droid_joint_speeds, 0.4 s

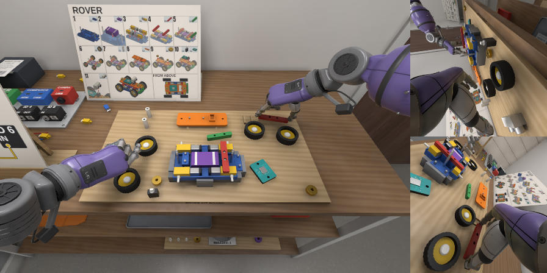R joints 115 53 -100 84 113 -43 -64, 596 -210 855, 25 -6 -96, 21 98 -1, 56, tips 15 -1 124, 15 96 126, 7 44 68, -10 41 61. L joints 92 83 -101 140 -23 -34 23, 450 218 873, 84 22 -50, -26 97 0, 60, tips 15 4 124, 15 -98 125, 6 -44 74, -10 -40 66. Torso joints 380. Base. Head 0 50. Camera 179 0 1254, 64 0 -77, 0 -100 0

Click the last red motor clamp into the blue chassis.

[0.40, -0.04, -0.40, 0.86, -1.55, 0.22, 2.48, 0.78, 0.001, 0.012, -0.001, 0.002, -0.013, 0.000, 0.000, 0.001, -0.003, 0.000, 0.002, -0.004, 0.00, 0.00, 0.00, 0.00, 0.00, 0.00, 0.00, 0.38, 0.000, 0.000, 0.000, 0.000, 0.000, 0.000, 0.000, 0.000, 0.000, 0.000, 0.000, 0.000, 0.000, 0.000, 0.000, 0.000, 0.00, 0.00]
